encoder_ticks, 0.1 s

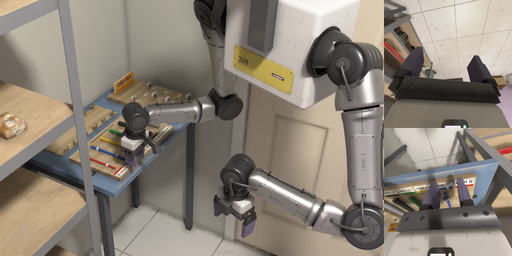R joints -18 1 19 116 3 -97 53, 270 -361 867, 2 -7 -100, 94 34 -1, 37. L joints 18 33 -64 125 31 -101 71, 275 110 933, 0 0 -100, 0 100 0, 94. Torso joints 525. Base. Camera 1010 742 1903, -55 -61 -57, -75 66 2
1848,2060,2262,3367,2082,942,2651,37,2251,2419,1319,3465,2396,903,2856,94,525,0,0,2048

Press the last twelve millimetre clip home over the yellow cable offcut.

1821,2048,2221,3382,1979,1016,2682,37,2251,2418,1320,3464,2396,903,2856,94,525,0,0,2048
